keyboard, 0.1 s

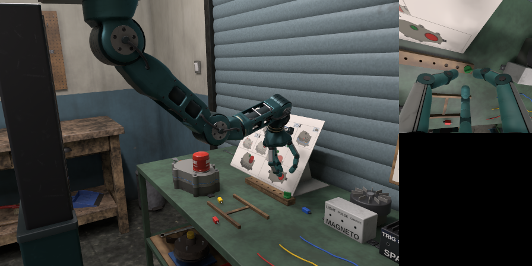R 278 407 1065, 19 98 -10, 20 -14 -97, 34, tips 0 -25 152, 22 13 153, -22 13 153. Base. Camera 520, -1 24 97, 100 5 0

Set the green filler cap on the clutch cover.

> d2 f3 s6 i1 e7 j1
